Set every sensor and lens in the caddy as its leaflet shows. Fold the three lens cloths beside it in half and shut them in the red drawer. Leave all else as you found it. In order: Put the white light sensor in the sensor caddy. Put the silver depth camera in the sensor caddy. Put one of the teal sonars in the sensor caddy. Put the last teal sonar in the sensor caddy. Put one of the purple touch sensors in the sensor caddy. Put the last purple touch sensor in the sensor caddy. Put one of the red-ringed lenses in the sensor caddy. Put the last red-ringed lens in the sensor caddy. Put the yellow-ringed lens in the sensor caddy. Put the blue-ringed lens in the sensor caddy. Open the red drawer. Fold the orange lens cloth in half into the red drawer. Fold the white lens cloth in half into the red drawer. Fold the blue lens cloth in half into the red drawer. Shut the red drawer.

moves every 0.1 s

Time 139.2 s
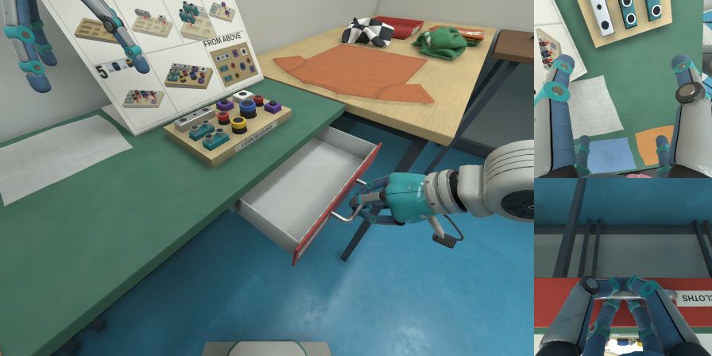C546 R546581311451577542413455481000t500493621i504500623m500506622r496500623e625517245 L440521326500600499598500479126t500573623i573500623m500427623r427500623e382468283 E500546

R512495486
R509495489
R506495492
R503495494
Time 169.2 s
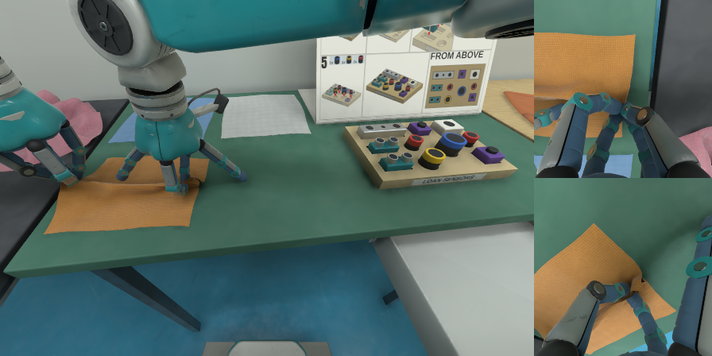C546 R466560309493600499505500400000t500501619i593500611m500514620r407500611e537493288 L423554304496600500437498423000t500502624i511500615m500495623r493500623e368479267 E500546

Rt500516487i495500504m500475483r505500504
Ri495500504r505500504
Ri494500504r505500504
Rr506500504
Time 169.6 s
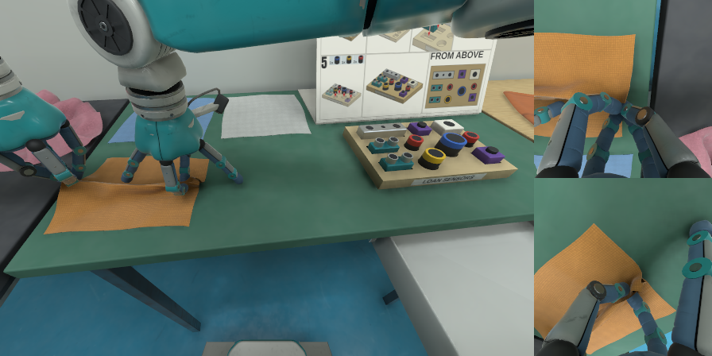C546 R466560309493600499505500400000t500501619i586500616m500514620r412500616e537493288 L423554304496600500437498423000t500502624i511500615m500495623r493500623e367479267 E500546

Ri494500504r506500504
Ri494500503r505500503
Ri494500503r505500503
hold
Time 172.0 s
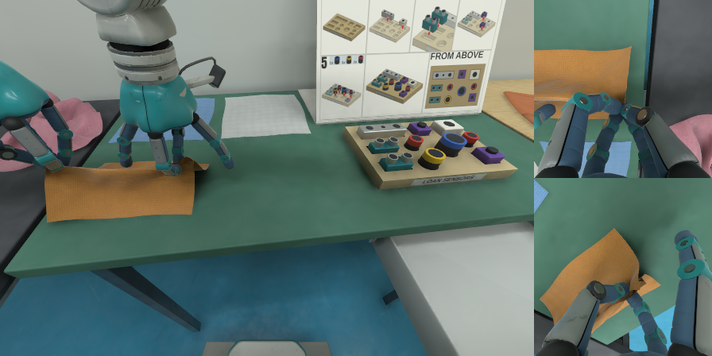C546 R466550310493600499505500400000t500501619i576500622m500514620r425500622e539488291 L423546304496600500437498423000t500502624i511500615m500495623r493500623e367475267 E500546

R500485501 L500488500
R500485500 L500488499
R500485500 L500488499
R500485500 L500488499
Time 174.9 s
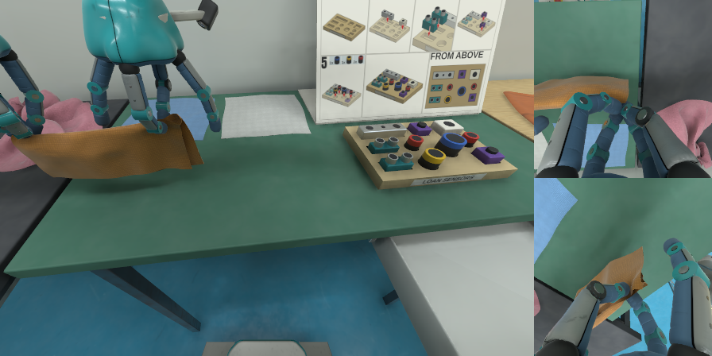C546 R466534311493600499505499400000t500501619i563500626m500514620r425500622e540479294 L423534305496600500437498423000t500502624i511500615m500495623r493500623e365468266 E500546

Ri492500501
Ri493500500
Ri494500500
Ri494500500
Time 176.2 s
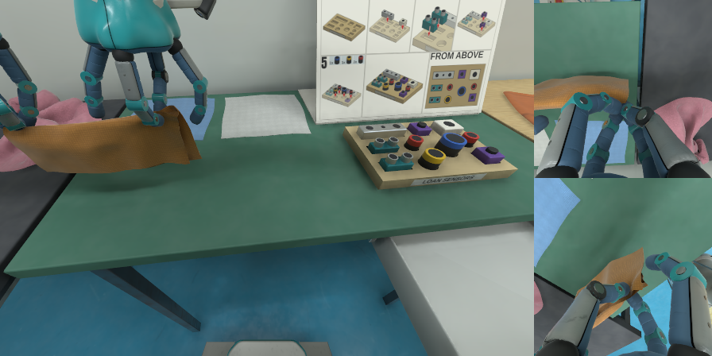C546 R466530311493600499505500400000t500501619i541500624m500514620r425500622e540478294 L423530305496600500437498423000t500502624i511500615m500495623r493500623e365466266 E500546

R501485499 L500485499
R500489499 L500489499
R500493500 L500492499
R500496499
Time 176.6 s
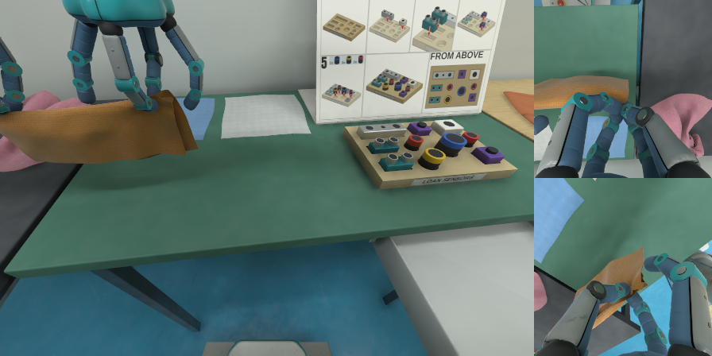C546 R466526311493600499505499400000t500501619i540500623m500514620r425500622e540475295 L423526305496600500437498423000t500502624i511500615m500495623r493500623e365464266 E500546

hold
hold
hold
hold
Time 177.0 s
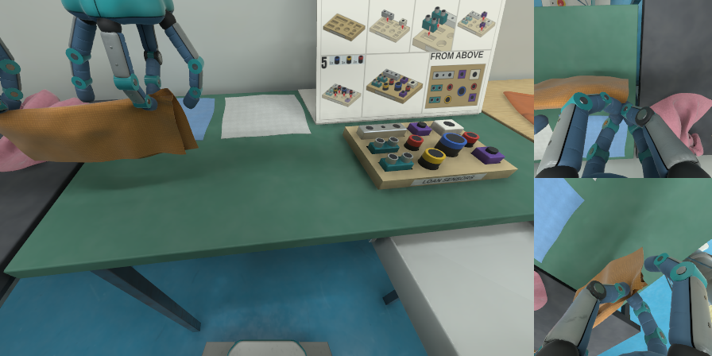C546 R466526311493600499505499400000t500501619i540500623m500514620r425500622e540475295 L423526305496600500437498423000t500502624i511500615m500495623r493500623e365464266 E500546

hold
hold
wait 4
B500501498
B500501492
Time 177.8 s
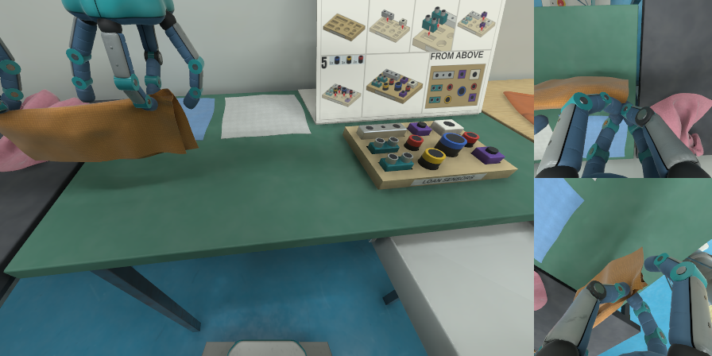C546 R466526311493600499505499400000t500501619i540500623m500514620r425500622e540475295 L423526305496600500437498423000t500502624i511500615m500495623r493500623e365464266 E500546

B500501481
R501499500 L501498499 B500500469
L502498500 B500499459
R501499500 B500498450
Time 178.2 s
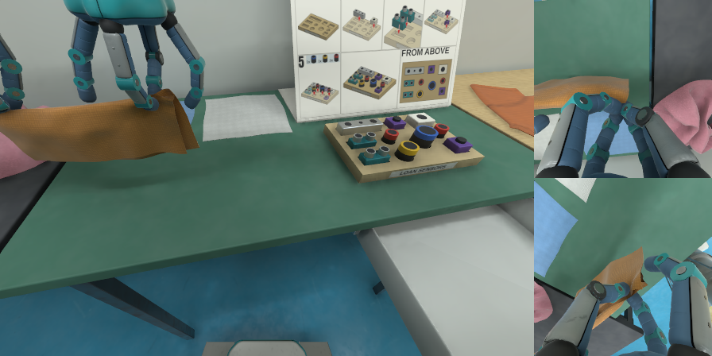C546 R466526311493600499505500400000t500501619i540500623m500514620r425500622e539476296 L424525305496600500437498423000t500502624i511500615m500495623r493500623e364464264 E500546

R501499500 B500497442
B500495435
B501493430
R501499500 L501499500 B501491426
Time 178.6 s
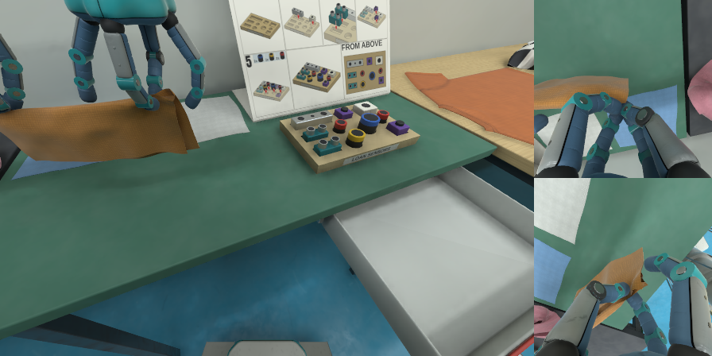C546 R466526311493600499505500400000t500501619i540500623m500514620r425500622e538476296 L424526305496600500437498423000t500502624i511500615m500495623r493500623e364464262 E500546

R501499501 B501489424
R500499500500501500500 B500486423
B501483426
B502481425
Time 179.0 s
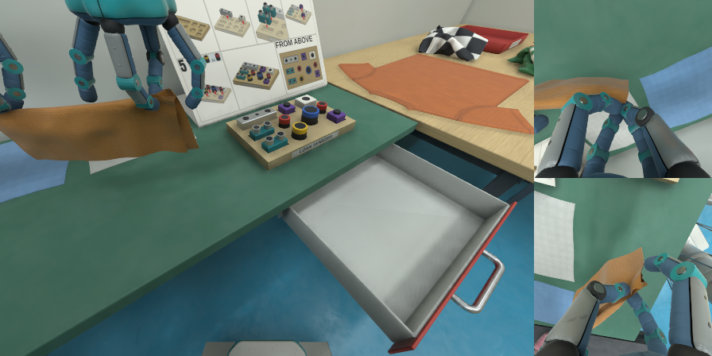C546 R466526311493600499504500400000t500501619i540500623m500514620r425500622e538476296 L424526305496600500437498423000t500502624i511500615m500495623r493500623e364465262 E500546

B503479429
R501499501 B502477437
B502474448
B502472457
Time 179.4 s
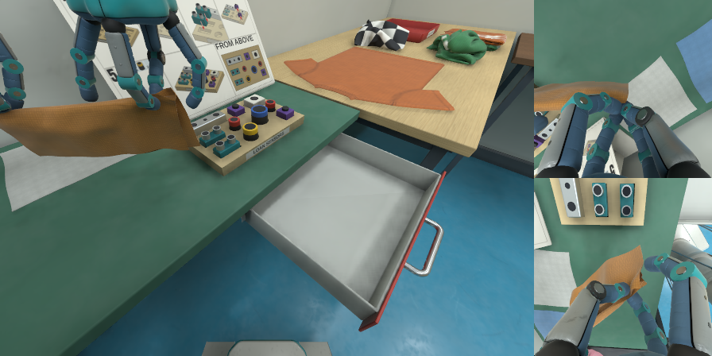C546 R467526311493600499504500400000t500501619i540500623m500514620r425500622e541476295 L424526305496600500437498423000t500502624i511500615m500495623r493500623e365464267 E500546

B502470464
R500499500 B501468473
B500467483
R499498497 L499498497 B500466489
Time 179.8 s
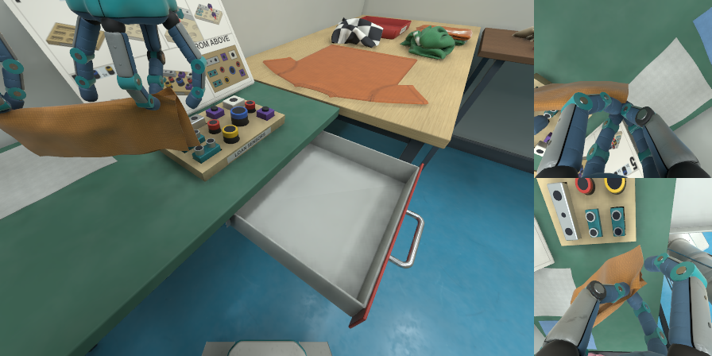C546 R467526311493600499504499400000t500501619i540500623m500514620r425500622e541476295 L424526305496600500437498423000t500502624i511500615m500495623r493500623e365464265 E500546

R499498497501499500500
L500499499
hold
hold
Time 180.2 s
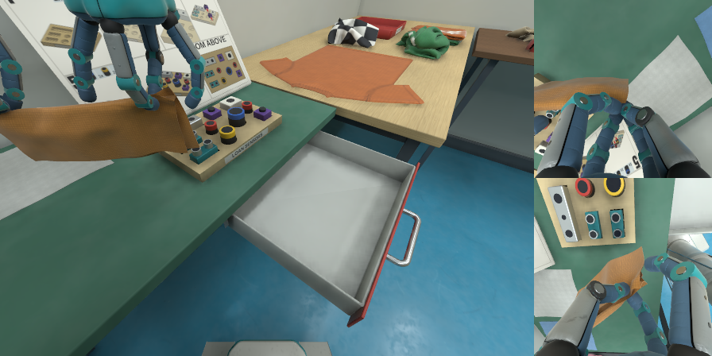C546 R466526311493600500505500400000t500501619i540500623m500514620r425500622e541475295 L424526305496600500437498423000t500502624i511500615m500495623r493500623e365464266 E500546

hold
B500500500
hold
hold
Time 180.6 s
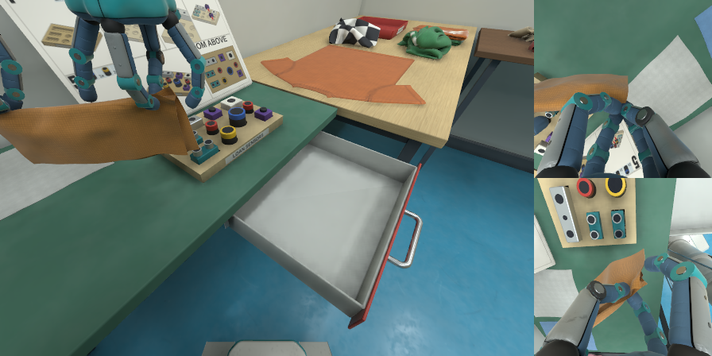C546 R466526311493600500505500400000t500501619i540500623m500514620r425500622e541475295 L424526305496600500437498423000t500502624i511500615m500495623r493500623e365464266 E500546

L501498499
hold
R501499500
hold
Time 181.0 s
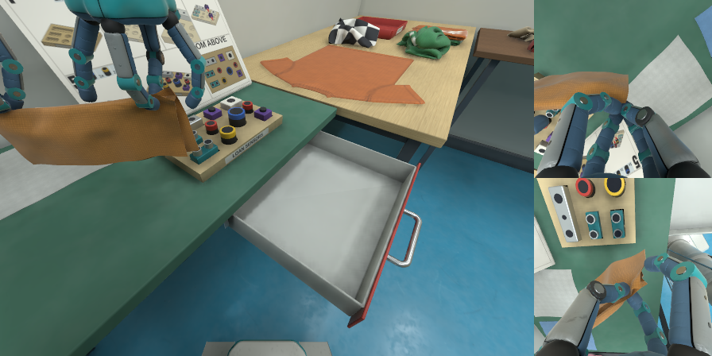C546 R466526311493600500505500400000t500501619i540500623m500514620r425500622e541475295 L424526305496600500437498423000t500502624i511500615m500495623r493500623e365464266 E500546

hold
hold
R499498499
R499499499 L499499499
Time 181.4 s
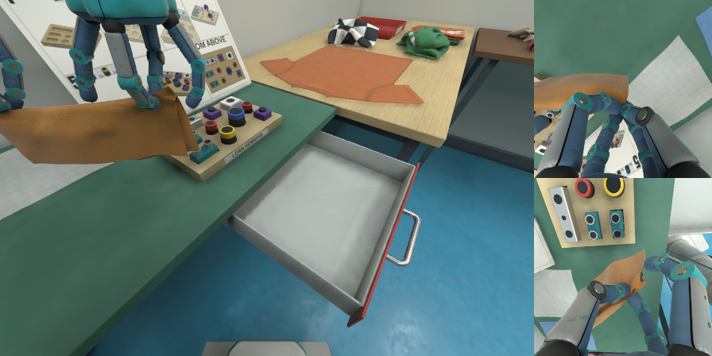C546 R466526311493600500505500400000t500501619i540500623m500514620r425500622e541475295 L424526305496600500437498423000t500502624i511500615m500495623r493500623e365464266 E500546

hold
hold
hold
hold
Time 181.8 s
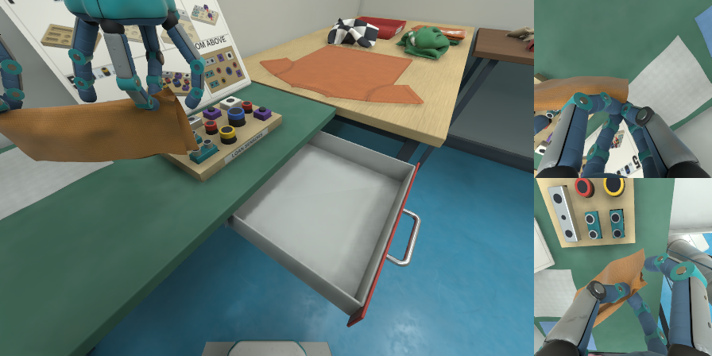C546 R466526311493600500505500400000t500501619i540500623m500514620r425500622e541476295 L424526305496600500437498423000t500502624i511500615m500495623r493500623e365464266 E500546

hold
hold
hold
hold
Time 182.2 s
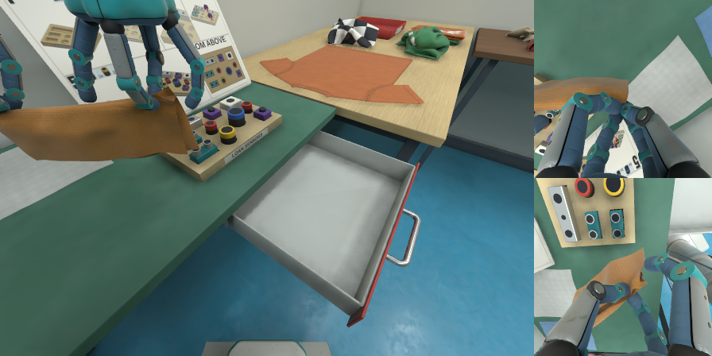C546 R466526311493600500505500400000t500501619i540500623m500514620r425500622e541476295 L424526305496600500437498423000t500502624i511500615m500495623r493500623e365464266 E500546

hold
hold
hold
hold
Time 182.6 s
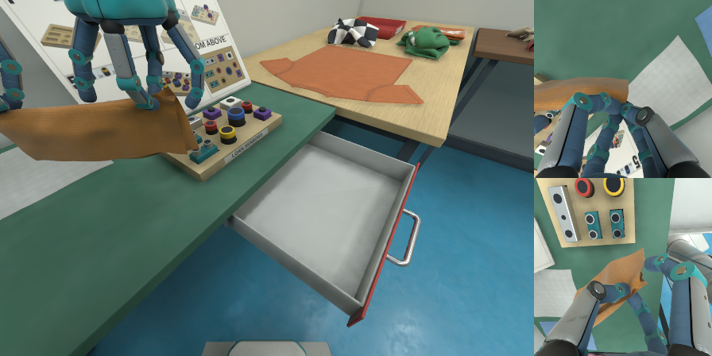C546 R466526311493600500505500400000t500501619i540500623m500514620r425500622e541476295 L424526305496600500437498423000t500502624i511500615m500495623r493500623e365464266 E500546

hold
hold
hold
R502498500500499500500 L503499499500499500500
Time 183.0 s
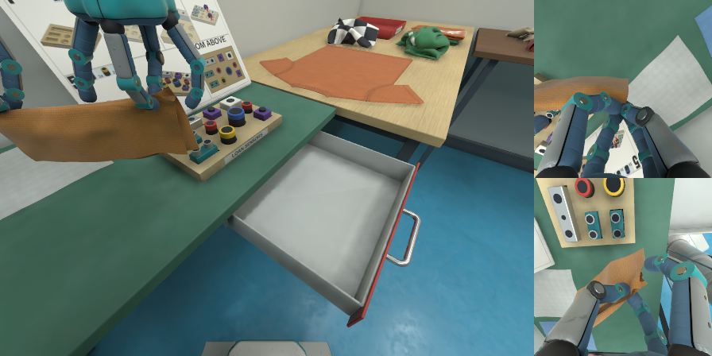C546 R466526311493600500505500400000t500501619i540500623m500514620r425500622e541476295 L424526305496600500437498422000t500502624i511500615m500495623r493500623e365464266 E500546

R505498502500498500500 L506499499500498500500
R510499505500497500500 L510499500500497500500
R514499507500496500500 L515499500500496500500
R519499510500494500500 L520498500500494500500
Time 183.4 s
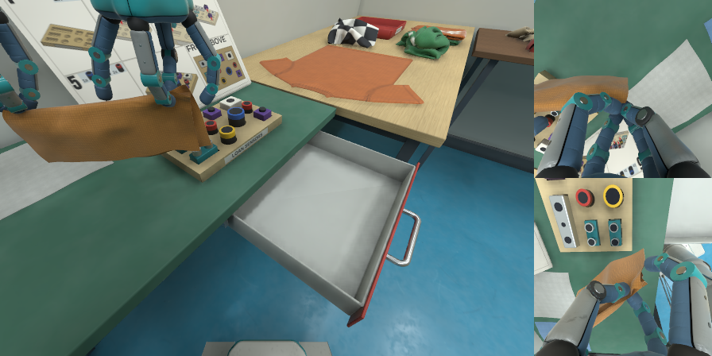C546 R471526314493600499511500401000t500501619i540500623m500514620r425500622e544476296 L429526305496600500441498419000t500502624i511500615m500495623r493500623e368466269 E500546

R522499511500492500500 L525498501500492500500
R524499512500491500500 L527499501500491500500
R524499513500491500500 L527499501500491500500
R524499513500492500500 L528499501500491500500
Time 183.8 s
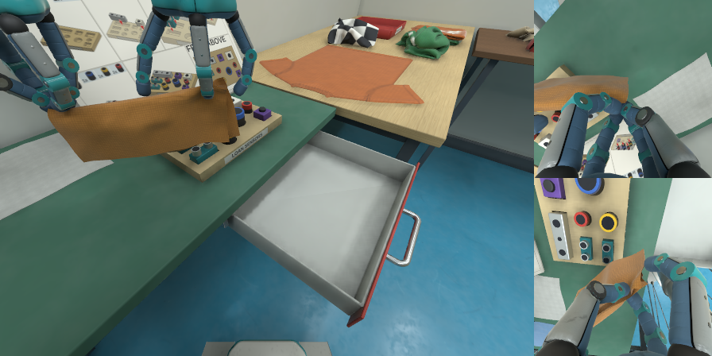C546 R480526319493600498522500402000t500501619i540500623m500514620r425500622e553476298 L439526306496600499451497413000t500502624i511500615m500495623r493500623e375469278 E500546

R524499513500492500500 L529499501500492500500
R524499513500491500500 L529499501500492500500
R524499512500491500500 L528499501500491499500
R524500512501492500500 L528500500500491499500
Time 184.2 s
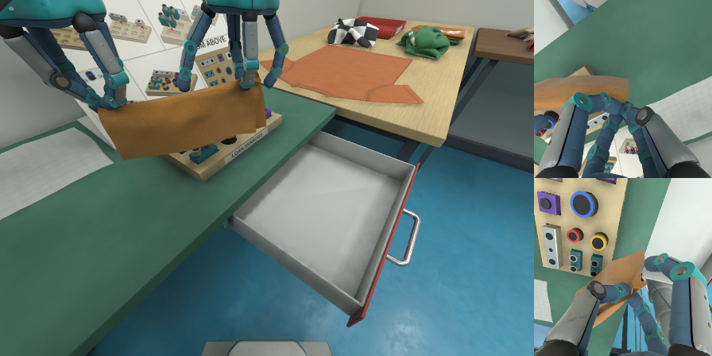C546 R492526325493600497536500407000t500501619i540500623m500514620r425500622e562477300 L453526307497600499464497407000t500502624i511500615m500495623r493500623e385472286 E500546

R523502511501492499500 L529501500500492500500
R523503511500492499500 L530502500501492500500
R524503510500492500500 L529504500501492500500
R523504510500492500500 L529505500500492500500
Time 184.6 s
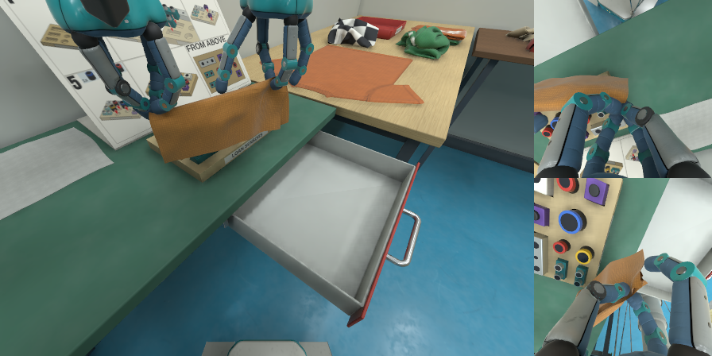C546 R502528330494600497547500412000t500501619i540500623m500513620r425500622e570477300 L466528307496600499476498403000t500502624i511500615m500495623r493500623e396474292 E500546

R523505509500492500500 L529505500500492500500
R523506509500492500500 L529505500500493500500
R522505508500492500500 L529505500500493499500
R522506508500493500500 L529506499500492499500
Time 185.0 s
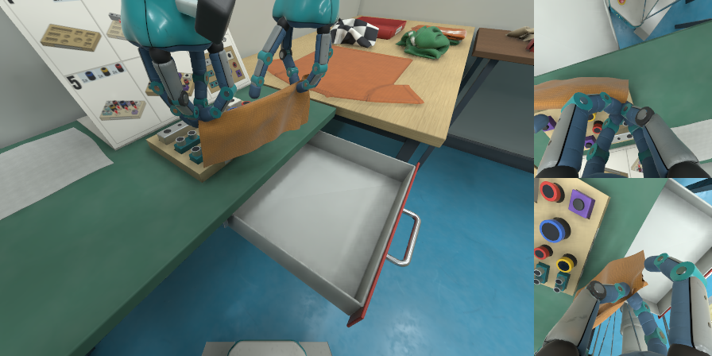C546 R512531334494600496557500418000t500501619i540500623m500513620r425500622e577478299 L479531308497600498487498401000t500502624i511500615m500495623r493500623e408477296 E500546

R522506508500493500500 L529506499500492500500
R522506508500492500500 L530506500500493500500
R522506508500492500500 L530506501501493500500
R521510508501493499500 L528509500501493500500
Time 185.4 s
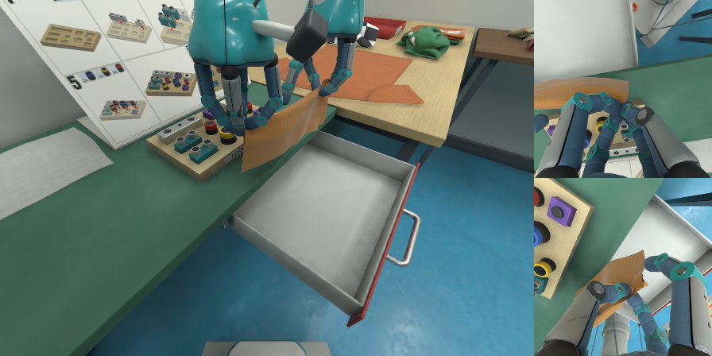C546 R522534338495600495566500425000t500501619i540500623m500513620r425500622e583480298 L492534308496600498499498400000t500502624i511500615m500495623r493500623e421480298 E500546

R519513507501494499500 L525513500500494499500
R515517504500495500500 L520518499500495499500
R511521502500497500500 L515522499500496500500
R507524501500498500500 L509524499
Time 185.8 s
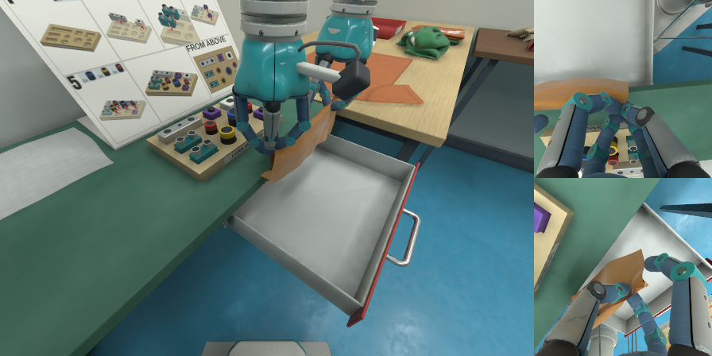C546 R528543341495600495571500429000t500501619i540500623m500513620r425500622e586483297 L500543308497600497506497400000t500502624i511500615m500495623r493500623e430484298 E500546

R503525499e498510498 L504525499
R501525498 L502525498
R501524498 L501524498
R501521498 L501520498
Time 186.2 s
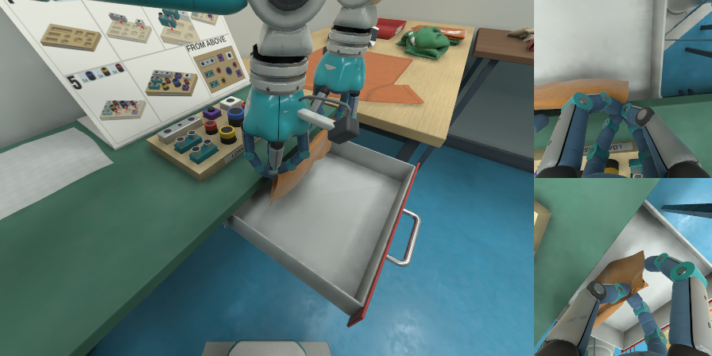C546 R529555340495600495571500430000t500501619i540500623m500513620r425500622e585488295 L501554308497600497505497400000t500502624i511500615m500495623r493500623e432490296 E500546

R500516499 L501516499
R500511499e498500500 L500511499
R501505499e499495502 L500506499
R501501499
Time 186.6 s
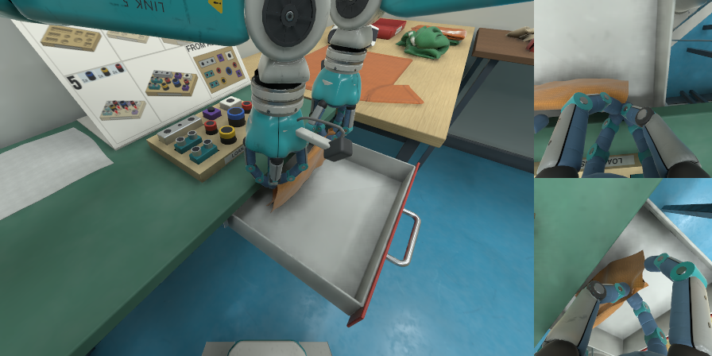C546 R529559340495600495571500430000t500501619i540500623m500513620r425500622e584489295 L501559308497600497505498400000t500502624i511500615m500495623r493500623e433493295 E500546

hold
hold
hold
hold
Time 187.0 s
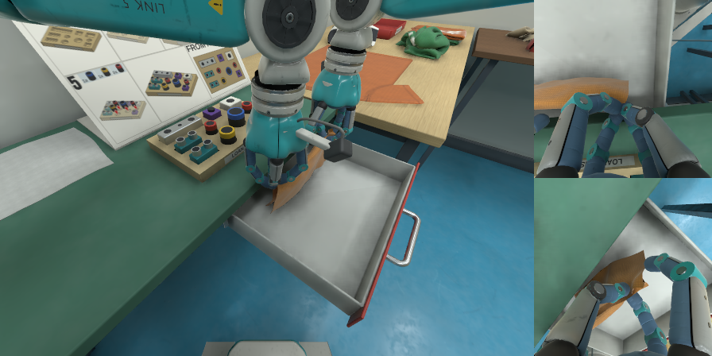C546 R529559340495600495571500430000t500501619i540500623m500513620r425500622e584489295 L501559308497600497505498400000t500502624i511500615m500495623r493500623e433493295 E500546

hold
R499498499
hold
hold
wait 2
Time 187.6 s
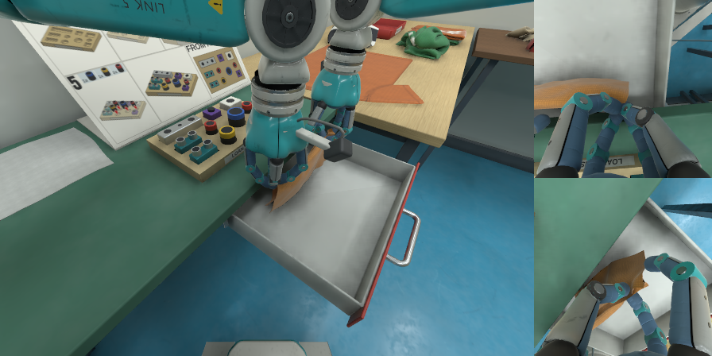C546 R529559340495600495571500430000t500501619i540500623m500513620r425500622e584489295 L501559308497600497505498400000t500502624i511500615m500495623r493500623e433493295 E500546

hold
R501500499 L501501499
R501502498 L501503498
R503506498 L502506497
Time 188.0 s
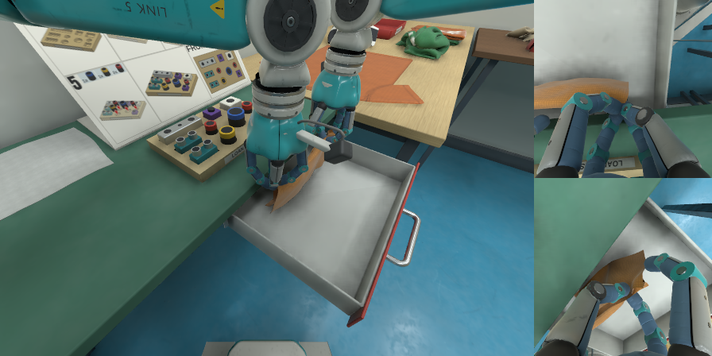C546 R529560340495600495571500430000t500501619i540500623m500513620r425500622e584489295 L501560308497600497505498400000t500502624i511500615m500495623r493500623e433493295 E500546

R503508497e502501499 L503508496
R505509495 L505509495
R506509495 L506509495
R507509494 L507509495
